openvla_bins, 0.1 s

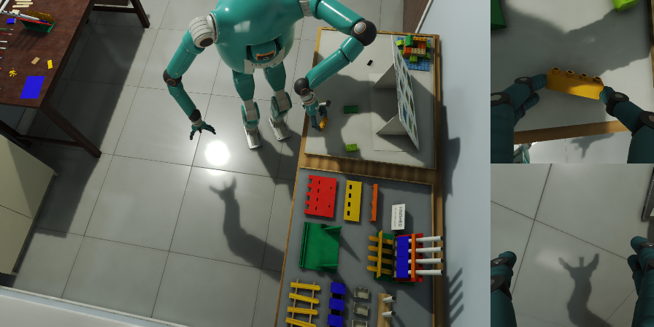R -264 -178 2269, 10 41 91, 96 -29 3, 126, tips 0 -75 146, 12 74 147, -12 74 147. L 343 -191 1660, 46 52 72, -31 85 -42, 63, tips 0 39 146, 12 -35 149, -12 -47 147. Base. Camera 2304, -10 -40 -91

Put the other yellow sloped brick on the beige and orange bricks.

128 128 128 128 128 128 255 128 128 128 128 128 128 128 128 128 128 128 130 122 139 125 98 128 128 128 128 128 128 128 128 128 128 128 128
